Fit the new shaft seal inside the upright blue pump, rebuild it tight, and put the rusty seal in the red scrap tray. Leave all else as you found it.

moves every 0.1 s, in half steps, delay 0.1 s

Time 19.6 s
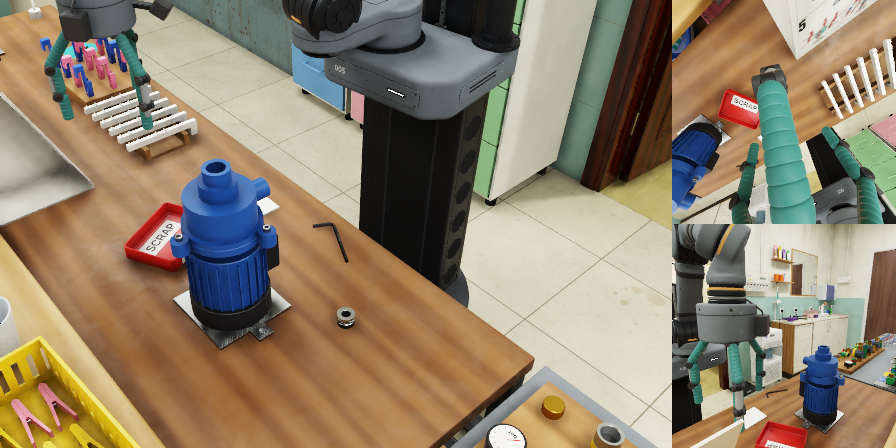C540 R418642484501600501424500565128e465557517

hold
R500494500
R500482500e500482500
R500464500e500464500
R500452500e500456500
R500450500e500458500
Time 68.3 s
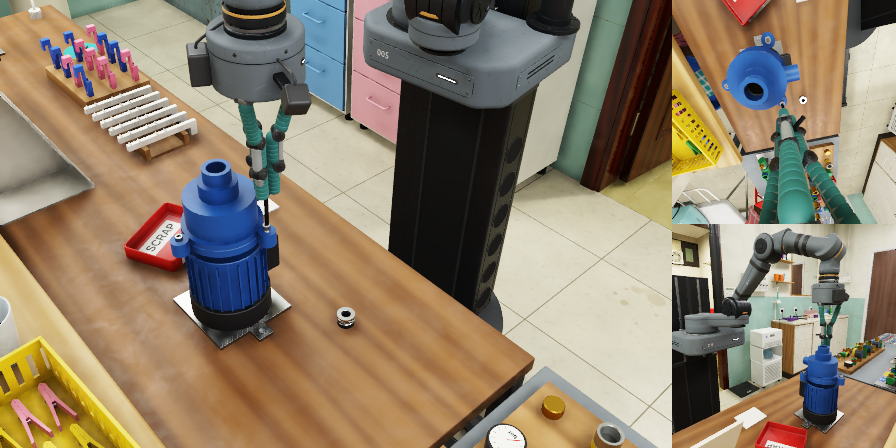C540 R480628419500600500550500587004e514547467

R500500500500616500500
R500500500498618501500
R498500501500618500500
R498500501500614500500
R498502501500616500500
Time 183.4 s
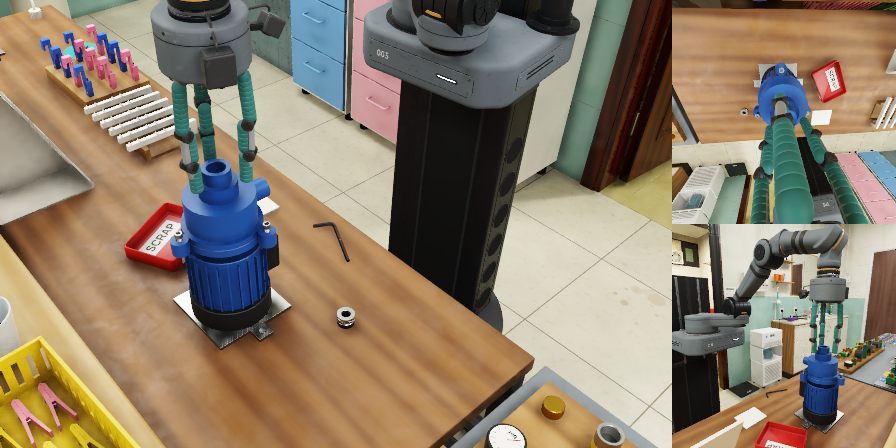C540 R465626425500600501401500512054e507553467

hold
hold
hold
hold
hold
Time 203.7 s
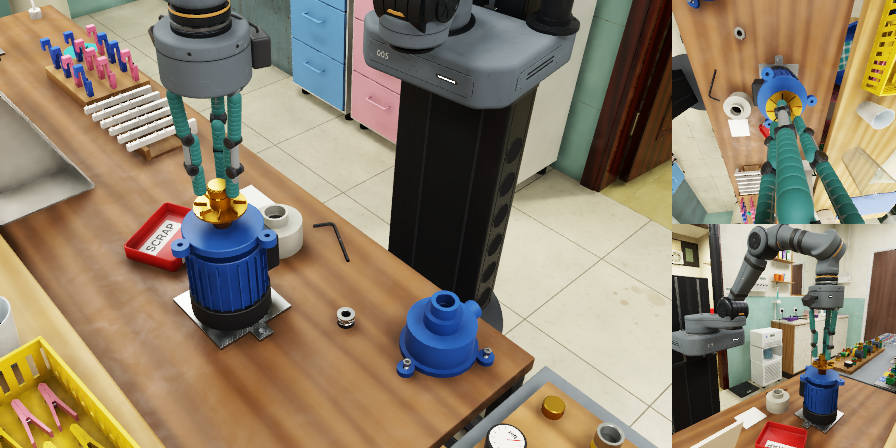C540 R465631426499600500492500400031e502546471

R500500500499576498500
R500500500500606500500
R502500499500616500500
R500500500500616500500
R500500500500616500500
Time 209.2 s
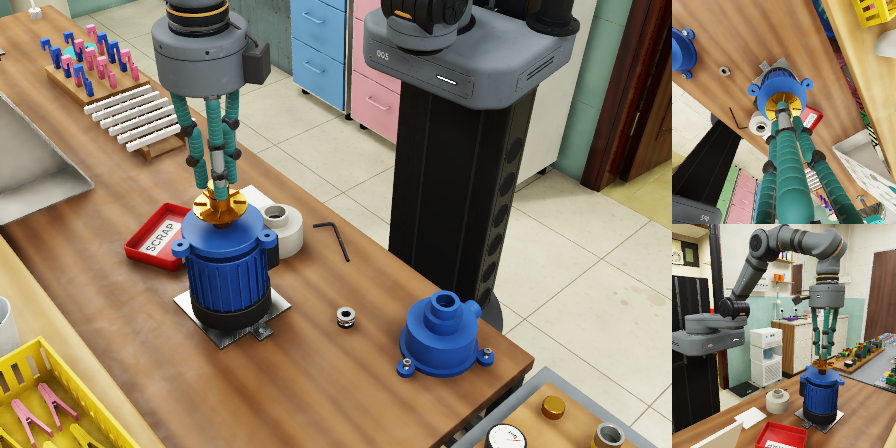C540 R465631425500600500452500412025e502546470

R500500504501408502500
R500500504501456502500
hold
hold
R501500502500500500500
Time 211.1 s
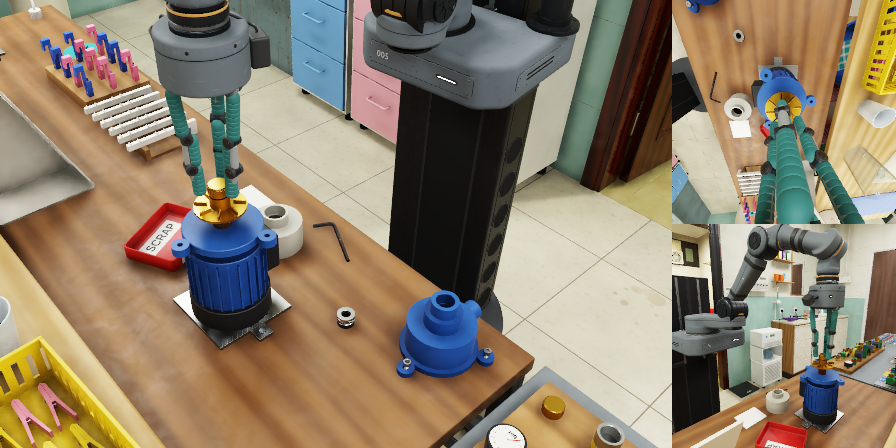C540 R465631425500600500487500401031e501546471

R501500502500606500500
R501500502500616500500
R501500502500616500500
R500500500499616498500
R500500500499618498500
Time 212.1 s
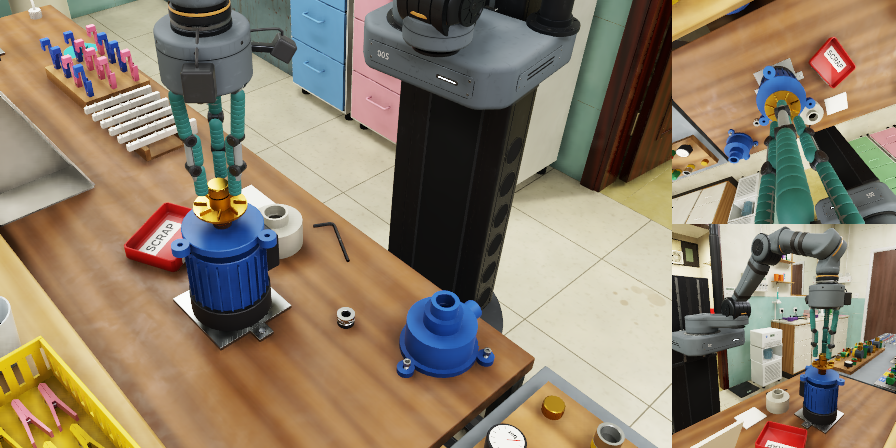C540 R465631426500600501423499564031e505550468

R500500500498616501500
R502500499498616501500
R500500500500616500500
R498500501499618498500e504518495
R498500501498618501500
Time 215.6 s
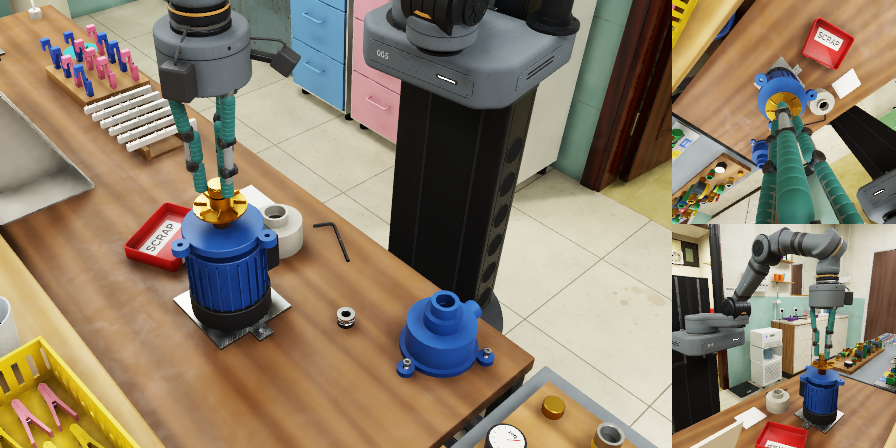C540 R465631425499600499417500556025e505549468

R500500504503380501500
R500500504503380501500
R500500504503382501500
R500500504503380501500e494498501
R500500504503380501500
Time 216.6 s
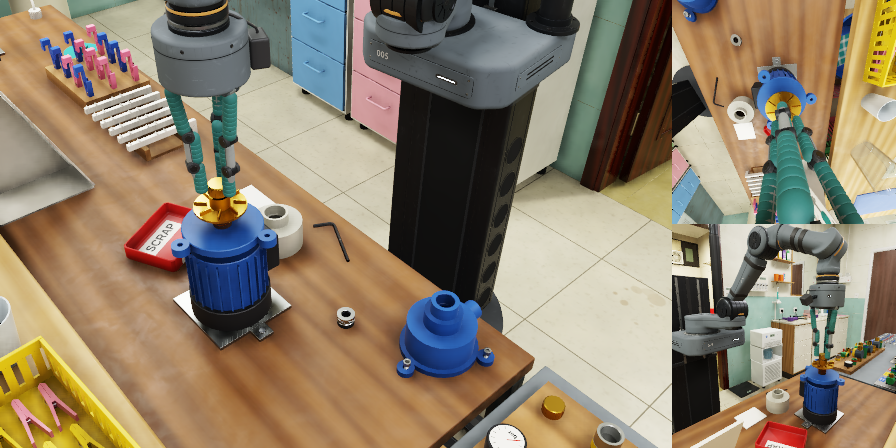C540 R465631425500600500490500400025e501545471

hold
R500500504501498502510
R500500504501498502506
hold
hold
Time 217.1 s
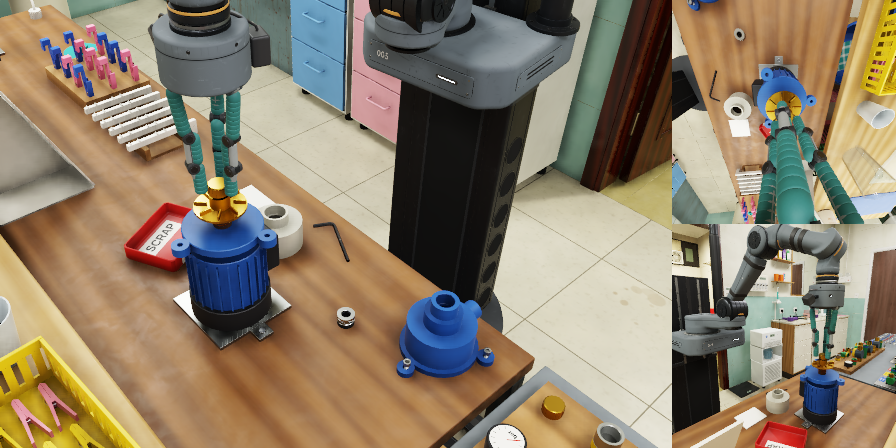C540 R465630426500600500492500400031e501545471

R502500499502510499500
R502500499500554500500
R500500500500598500500
R500500500499614498500
R500500500499618498500
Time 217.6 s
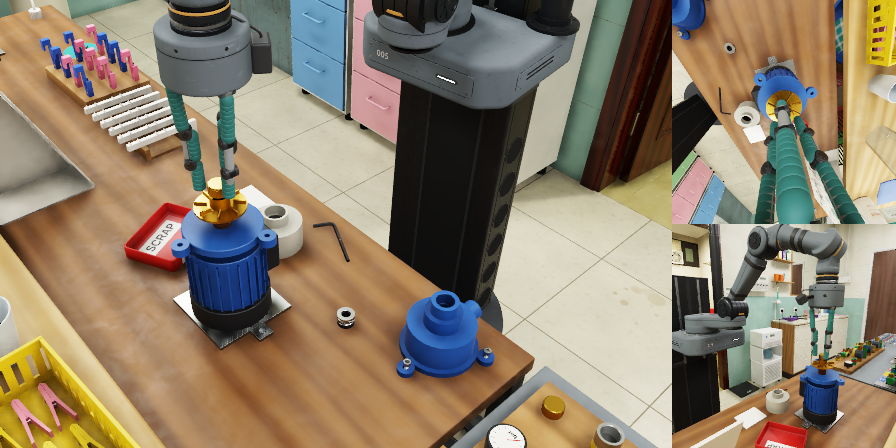C540 R465630426500600500445500416031e502546470

R500502500500618500500e514510492
R500500500500616500500
R502500499500618500500
R498500501500616500500
R498500501500616500500
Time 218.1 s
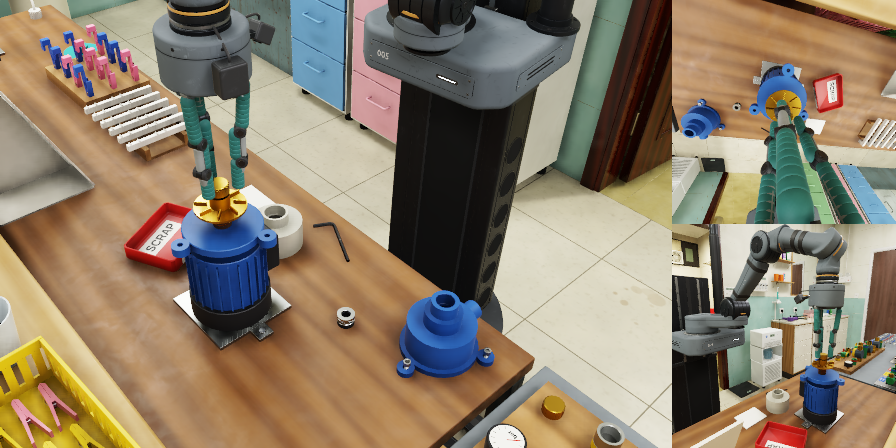C540 R465631425500600501401500514031e504548468

R500500500500616500500
R500500500498616501500e511512496
R500500500498616501500
R500500500500618500500
R500500500500616500500
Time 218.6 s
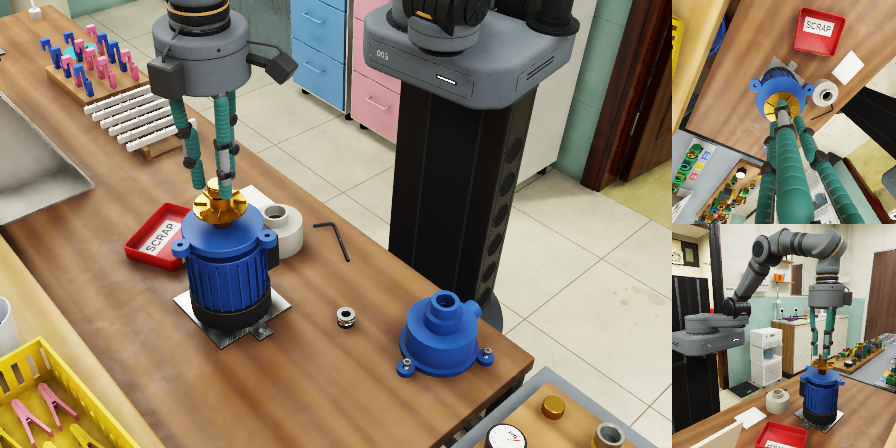C540 R465630426500600500469500595031e506551467

R500500500500616500500
R500500500500616500500
R500500500498618501500e506516494
R500500500498616501500
R500500500500616500500
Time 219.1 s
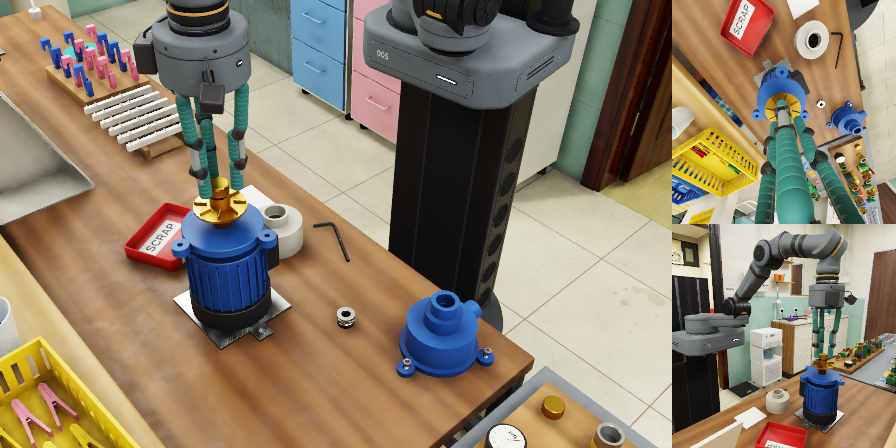C540 R465630426500600500572500569031e507555466

R500500500500618500500
R500502500500616500500
R500500500500616500500e505522497
R500500500500616500500
R500500500500604500487
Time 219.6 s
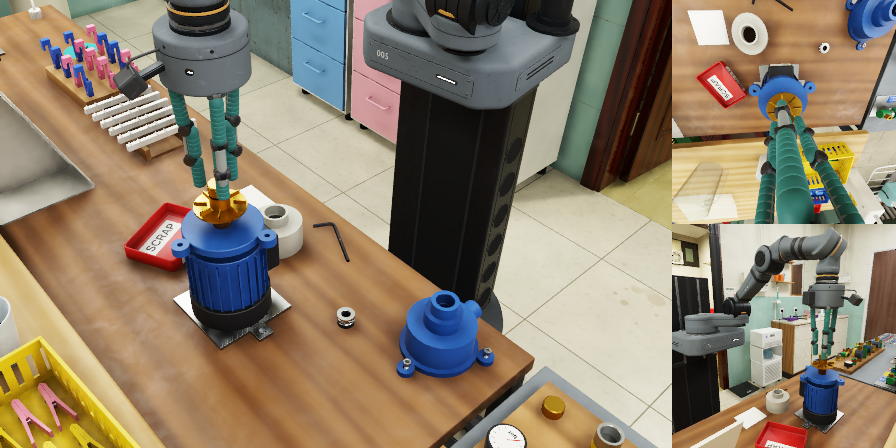C540 R465630426500600500594500466031e508560465

R498500501500564500500
R498500501
hold
hold
hold
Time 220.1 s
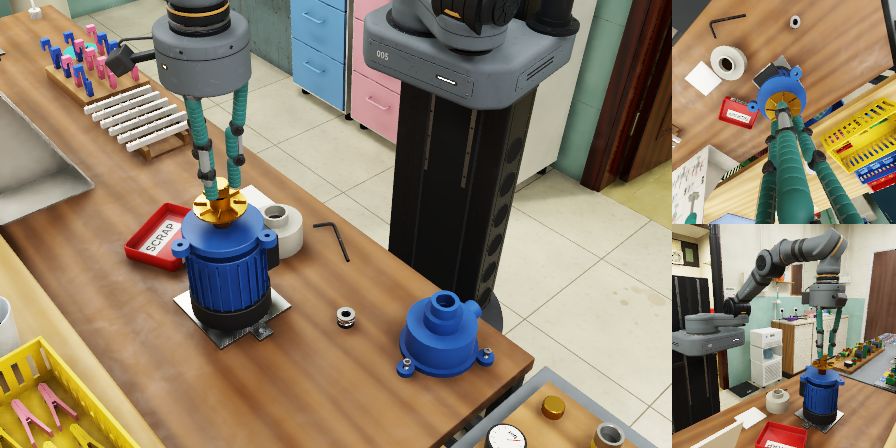C540 R465631425500600500573500432025e508561465

R500500504500488500500
R500500504502446499504
R500500504503402501500
R500500504503384501500
R500500504503382501500
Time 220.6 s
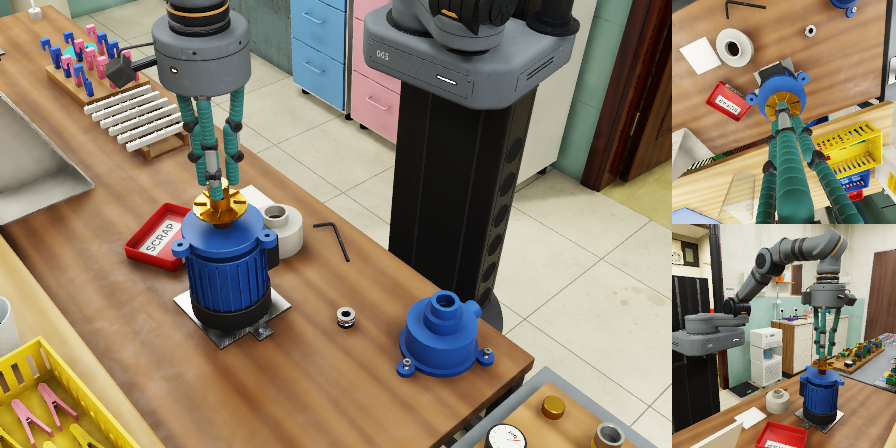C540 R465630425500600500597500476025e508558466

R500500504502380499500
R500500504502380499500
R500500504503382501500e499490503
R500500504503380501500
R500500504503380501500
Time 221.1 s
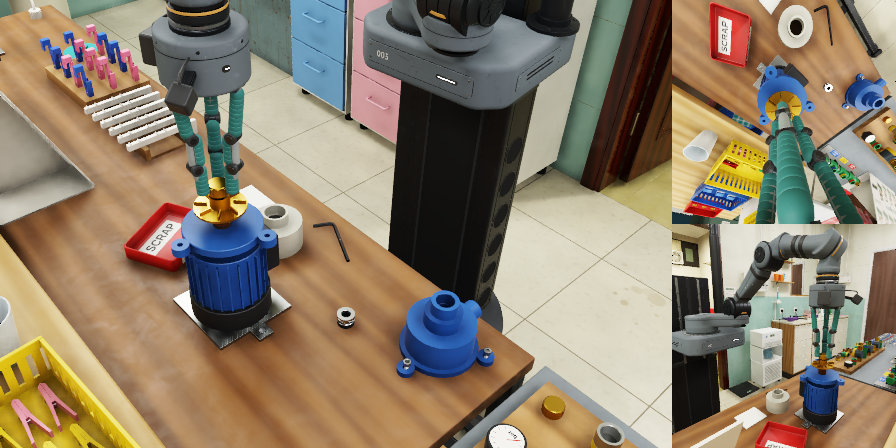C540 R465630425500600500565500576025e507554466

R500500504502380499500
R500500504502380499500
R500500504501380502500
R500500504501380502500
R500500504503380501500e496496500
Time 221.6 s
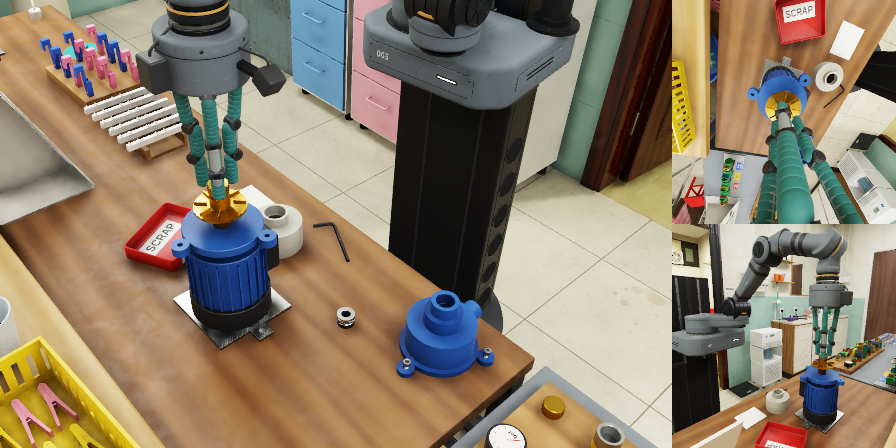C540 R465630425500600499459500591025e506550468

R500500504503380501500
R500500504503380501500
R500500504503380501500
R500500504503380501500
R500500504501382502500
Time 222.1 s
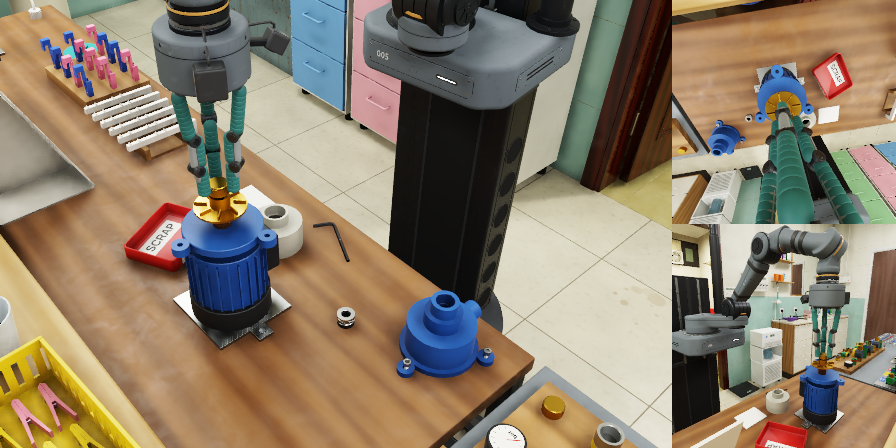C540 R465630425500600500400500503025e504548469

R500500504501380502500
R502500503503380501500
R502500503503380501500e492496502
R502500503502382499500
R502500503502390499500
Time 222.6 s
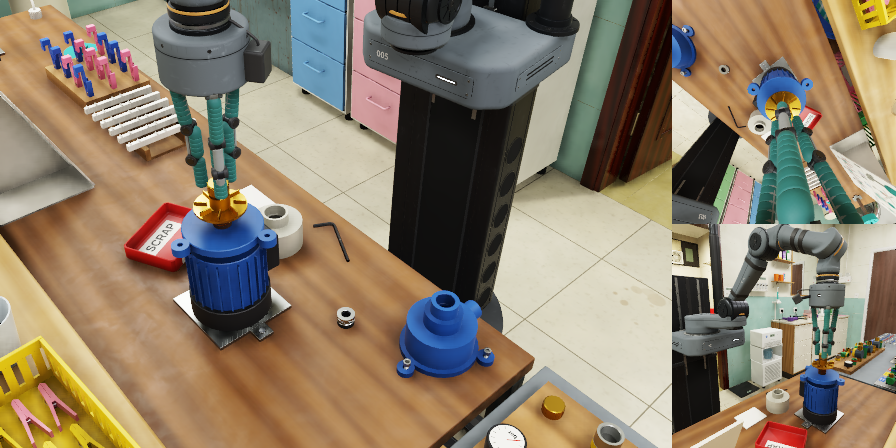C540 R465630425500600500453500412025e501546471

R502500503503434501500
R502500503500478500500
hold
hold
R500500500500500500500
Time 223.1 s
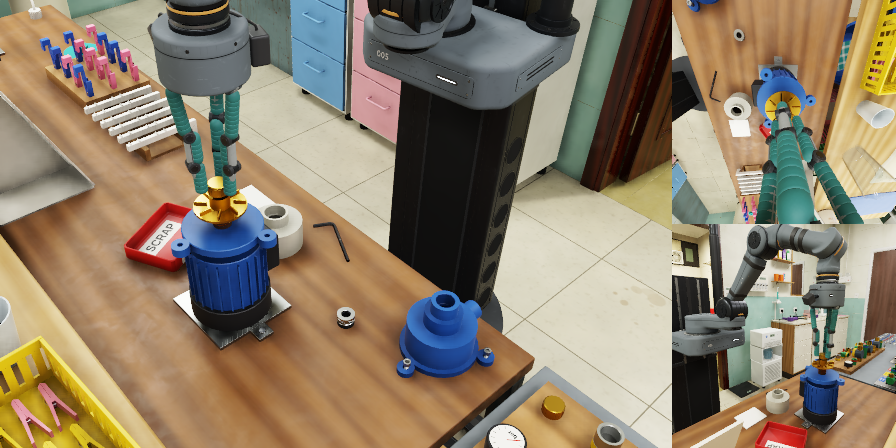C540 R465630425500600500491500400025e500545471

hold
hold
hold
R501500502500500500510
R501500502500500500506
R500500500
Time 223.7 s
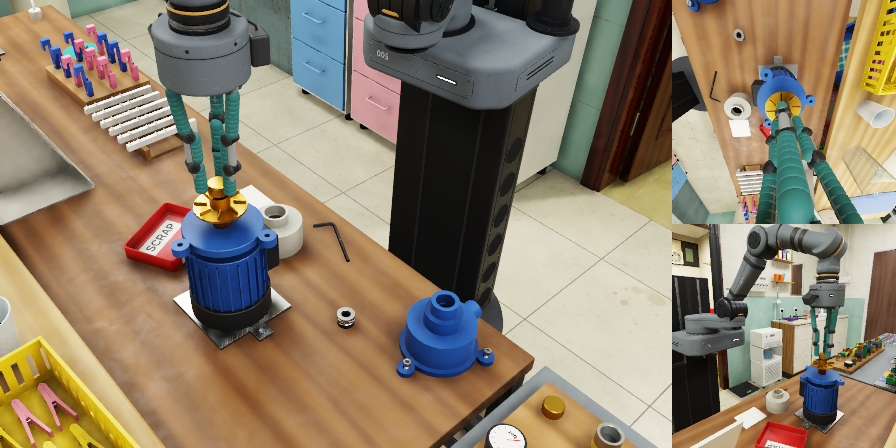C540 R465630425500600500491500400029e500545471

hold
R500500500500504500500
R501500502500538500500
R501500502500582500500
R501500502500604500500
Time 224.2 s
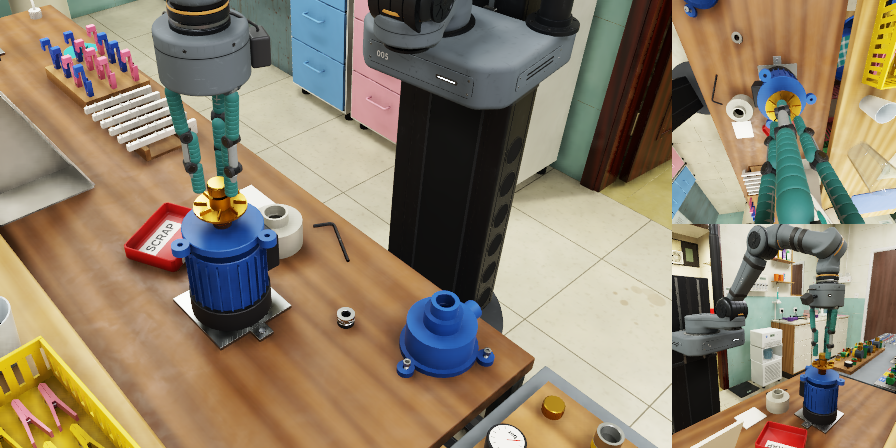C540 R465630426500600500470500405031e501546471

R500500500500608500500
R500500500499606498500
R500500500499608498500
R500500500500608500500
R500500500500608500500
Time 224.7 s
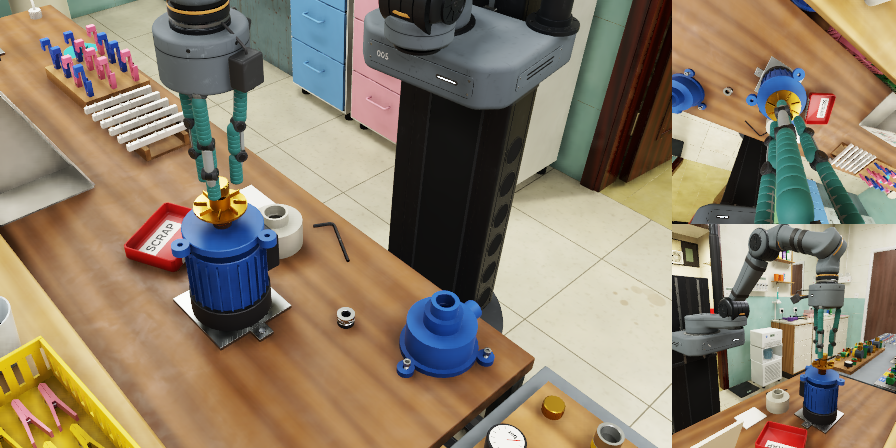C540 R465630426500600500403500477031e503547470

R500500500500608500500e512512493
R500500500500608500500
R500500500500608500500
R498500501500608500500
R500502500498606501500
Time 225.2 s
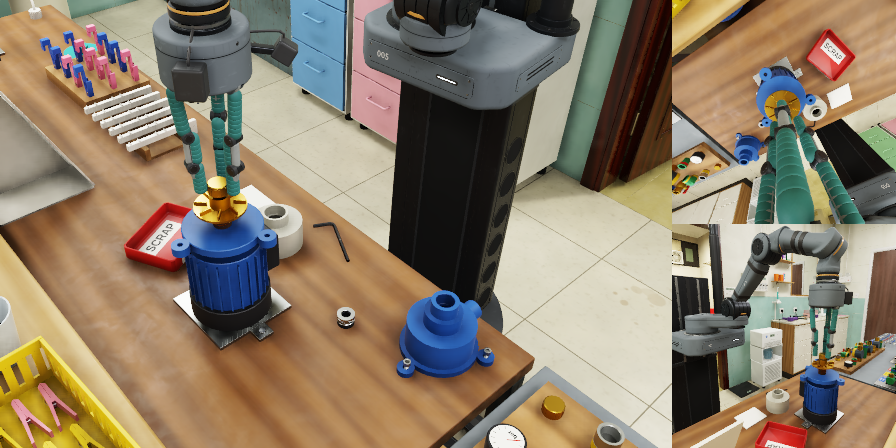C540 R465630426500600501430499572031e505550468

R500500500498608501500
R502498499500608500500
R500500500500608500500
R498502501500608500500e507514496
R500500500498608501500
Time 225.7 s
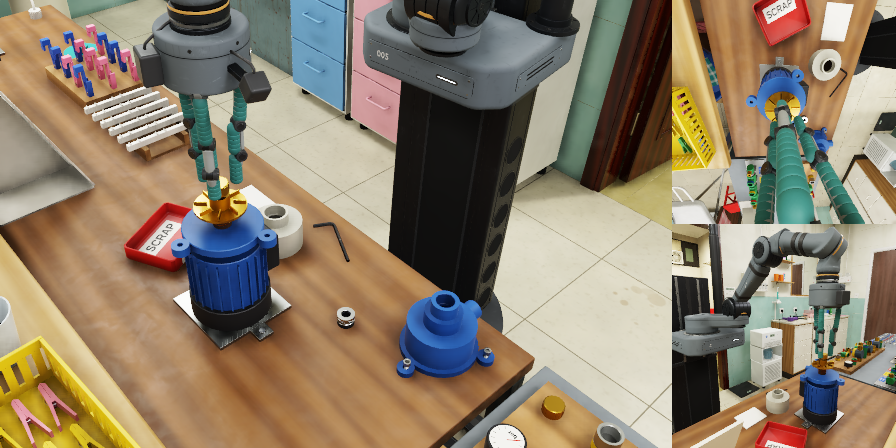C540 R465630426500600501526499597031e506552467

R500500500498606501500
R500500500500608500500
R500500500500610500500
R500500500500608500500e504518495
R500500500500606500500
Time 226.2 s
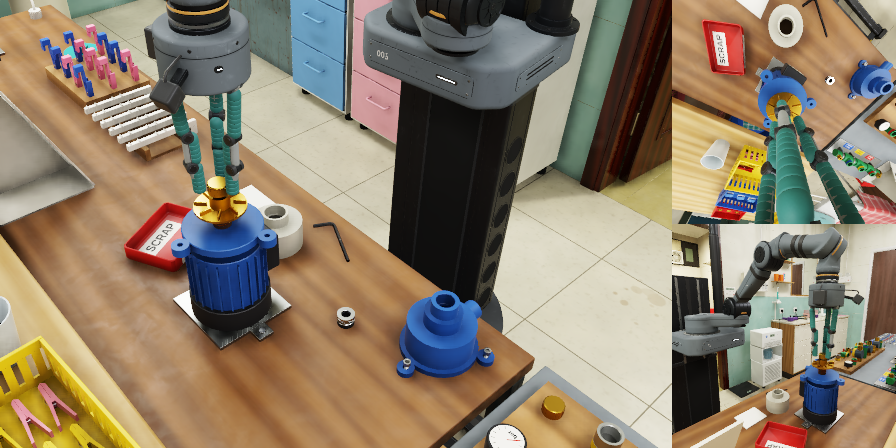C540 R465630426500600501596500526031e507556466

R500500500500602500487
R500500500500566500500
hold
R499500503500502500500
R500500504500500500500
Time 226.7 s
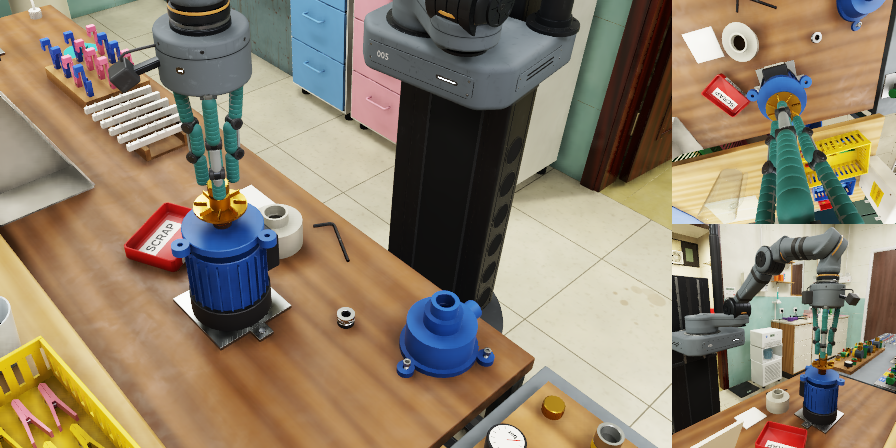C540 R465630425500600500594500467025e508558466

hold
R500500504500494500500
R500500504502458499504
R500500504502414499500
R500500504502394499500
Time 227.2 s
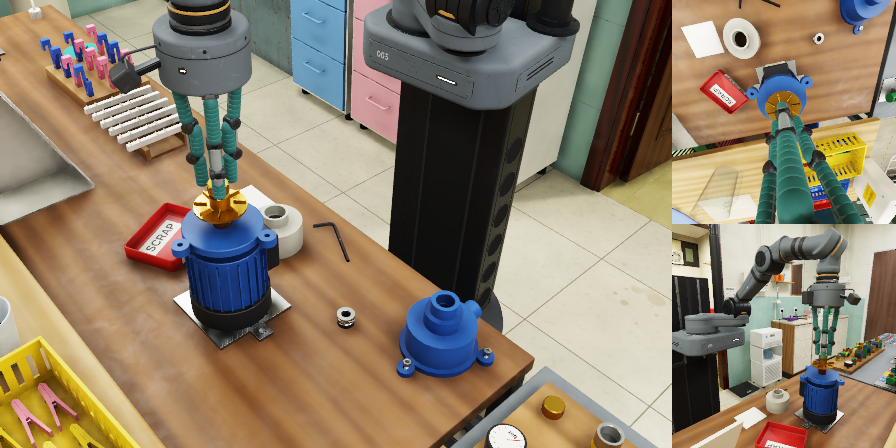C540 R465630425500600500599500488025e508556466

R500500504503390501500
R500500504503388501500
R500500504502390499500e494492501
R500500504502390499500
R500500504503388501500
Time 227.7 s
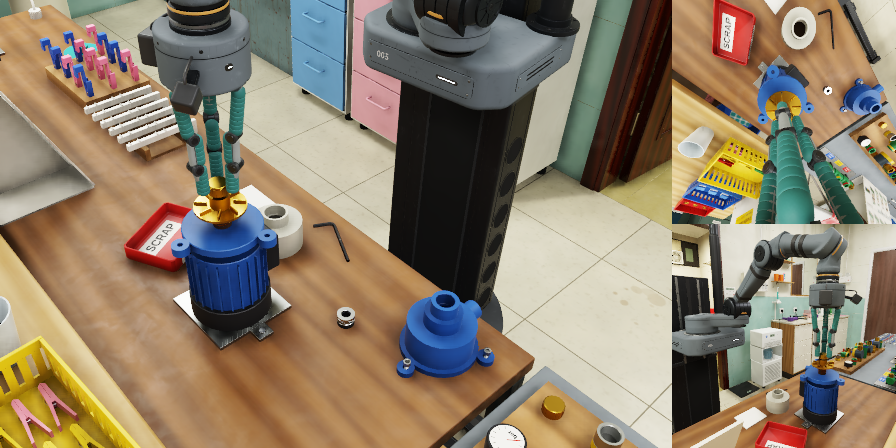C540 R465630425500600500562500579025e507553467

R500500504503390501500
R500500504502390499500
R500500504502390499500
R500500504501390502500
R500500504501390502500e497494502
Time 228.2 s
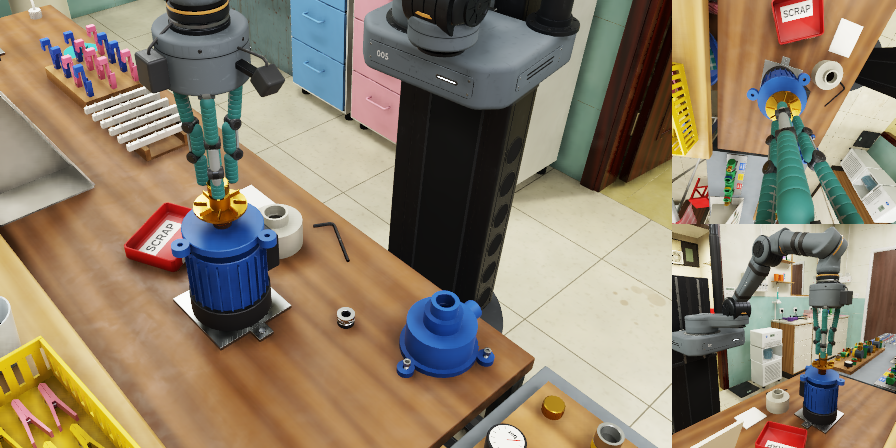C540 R465630425500600500464500593025e505549468

R500500504503390501500
R500500504503388501500
R500500504503388501500
R500500504503390501500
R500500504503390501500
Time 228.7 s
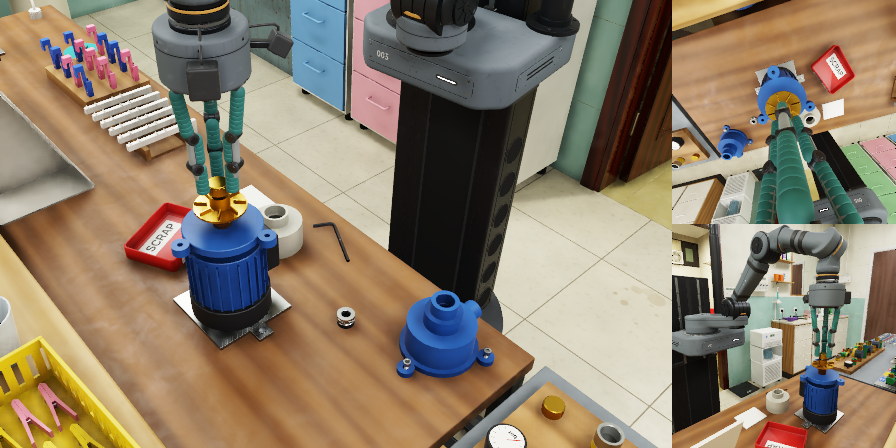C540 R465630425500600500401500516025e504547469

R500500504503390501500
R500500504501390502500
R502500503500390500500e495496503
R502500503503390501500
R502500503503390501500
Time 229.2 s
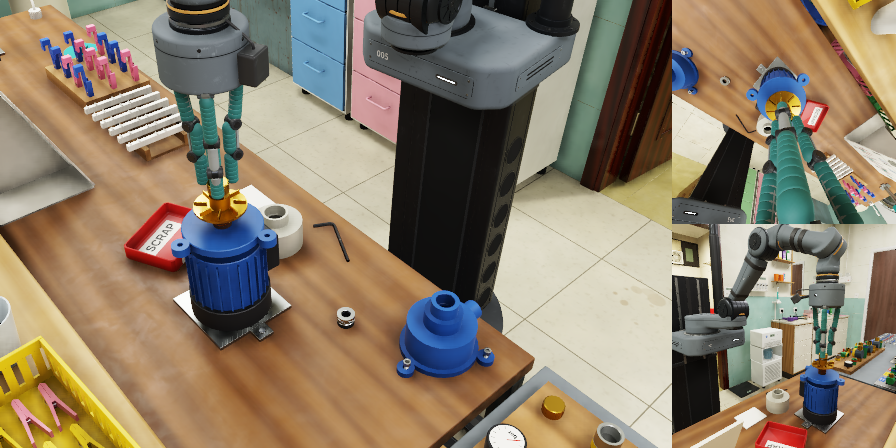C540 R465630425500600500436500424025e502546471

R502500503502394499500
R500498504500432500500
R502494503500474500500
hold
hold
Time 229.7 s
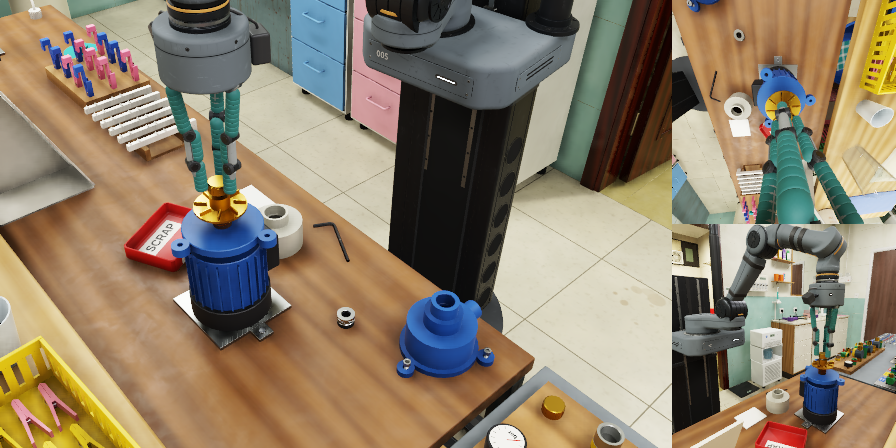C540 R465629425500600500492500400025e500545472

R498500501
hold
R500496500
R505476501500504500500
R512454505500514500500
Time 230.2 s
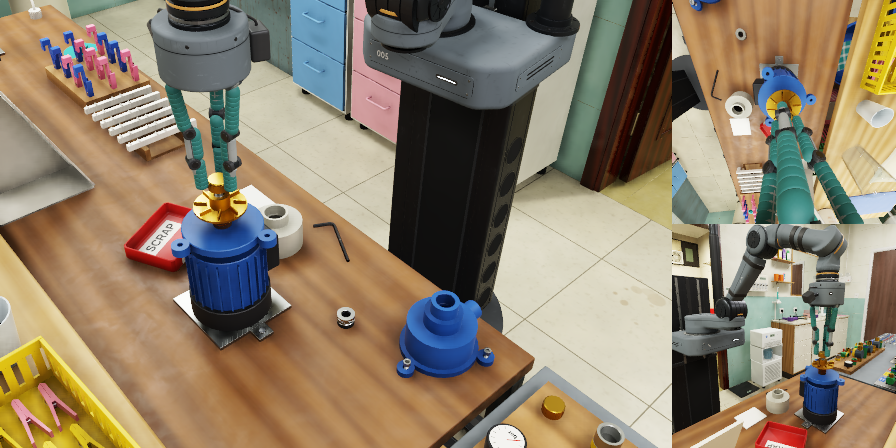C540 R465628426500600500491500400025e501545472

R535466512500546500500
R558498519500580500500
R571532525502596499500
R574554526502600499500e566486510
R568568525500596500500e560494504
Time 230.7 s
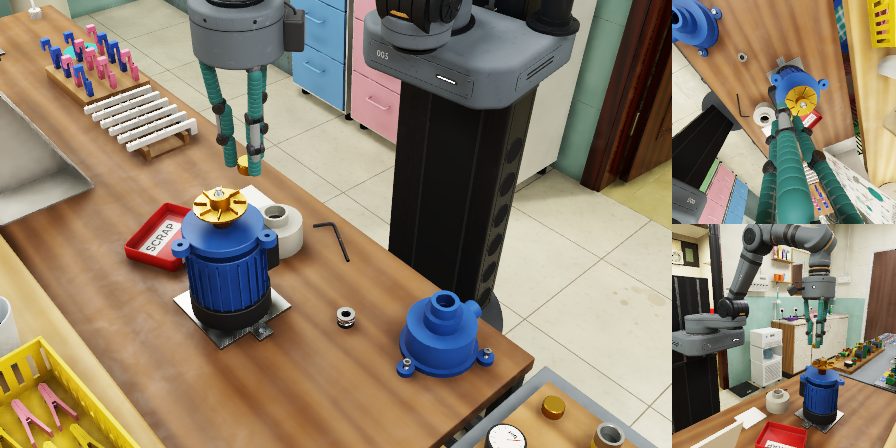C540 R478628430500600500434500425025e514539476

R564576525500590500500e548500499
R555584523500578500500
R548588518500568500500
R539594514500556500500
R530596512500544500500
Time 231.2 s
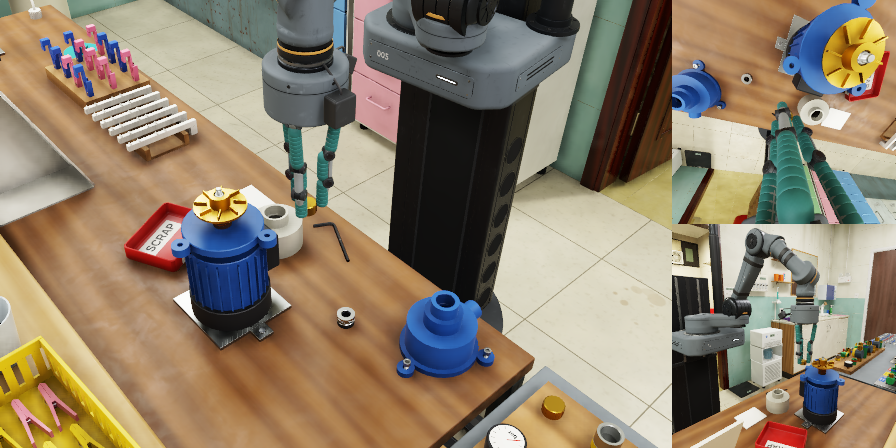C540 R494651436500600500400500490025e522542473

R521592508500532500500
R512588505500520500500
R505576501
R500562500
R500546500
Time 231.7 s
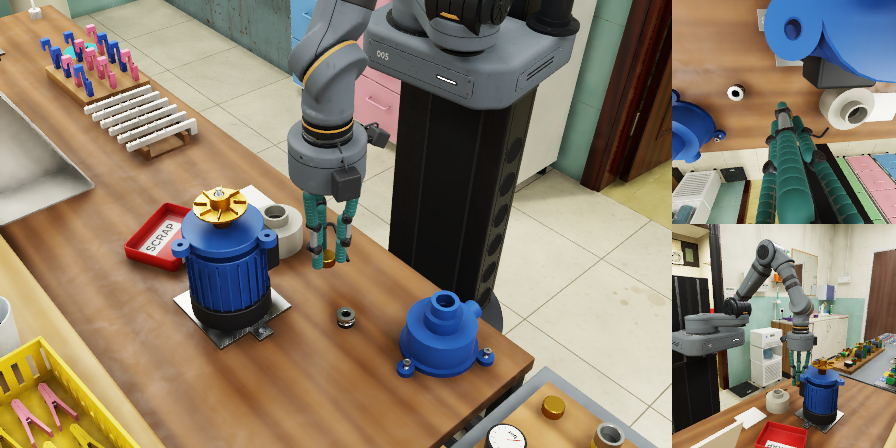C540 R498675438500600501401500511025e517553463

R500530500498500501500
R501514502
hold
hold
hold
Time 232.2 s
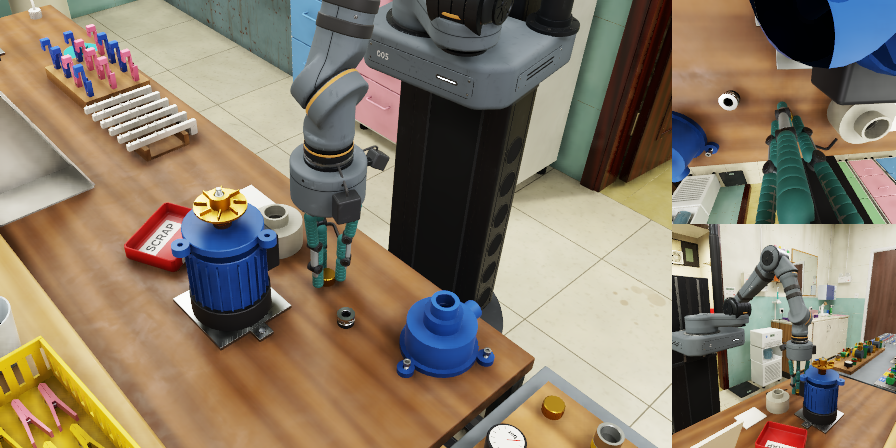C540 R498680438500600500401500511025e516555461

R497502499500500500510
hold
hold
R500500500
R502486499500500500483
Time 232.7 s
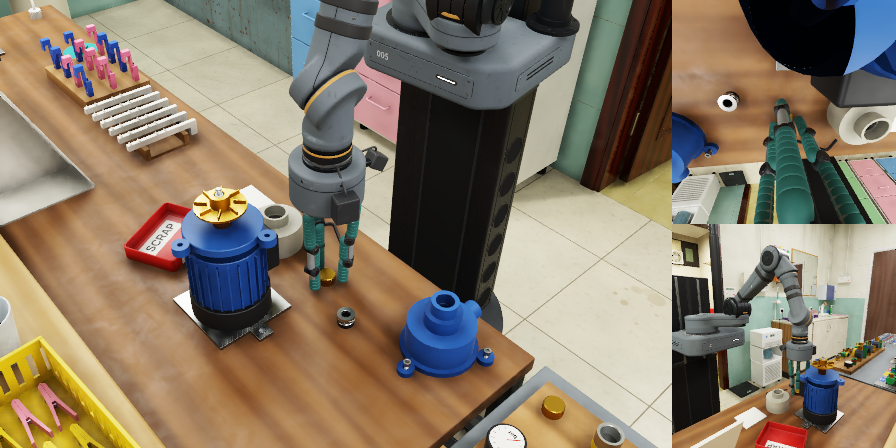C540 R498681438500600500401500511035e516555461

R502458499
R501438502
R501430502
R497426499502500499514
R493418497
